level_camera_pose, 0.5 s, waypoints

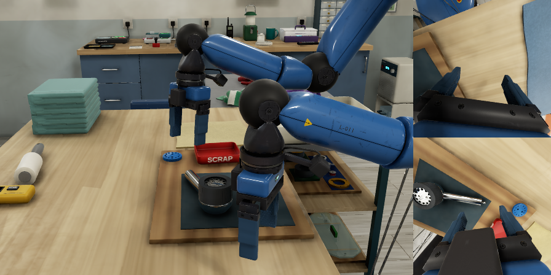R -49 346 965, -7 99 -7, -70 0 71, 77. L 84 395 612, 0 100 -1, -42 -1 -91, 94. Base. Camera 473, 0 34 94, 100 1 0
R488586491493599493430500571077 L521599403500600499458499409094 B500500500

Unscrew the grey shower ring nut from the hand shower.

R488591490494598483407500536069 L515595421500600499422500437094
